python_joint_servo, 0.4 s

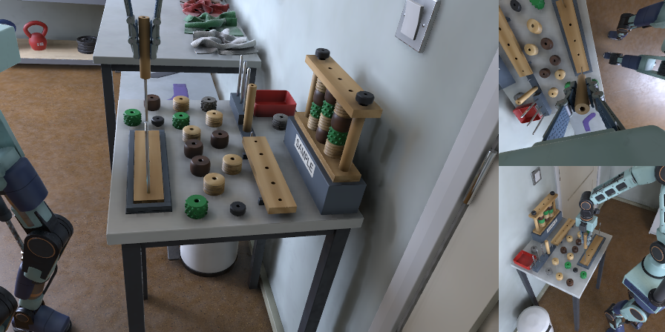R joints 12 16 41 119 -14 50 -75, 388 166 229, 0 0 -100, -92 -39 0, 20. Torso joints 417. Camera 726 -631 541, -9 82 -57, 98 19 11
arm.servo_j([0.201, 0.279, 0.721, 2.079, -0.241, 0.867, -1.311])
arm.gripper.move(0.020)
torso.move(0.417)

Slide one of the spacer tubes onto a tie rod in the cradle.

arm.servo_j([0.124, 0.408, 0.644, 2.128, -0.369, 0.719, -1.206])
arm.gripper.move(0.010)
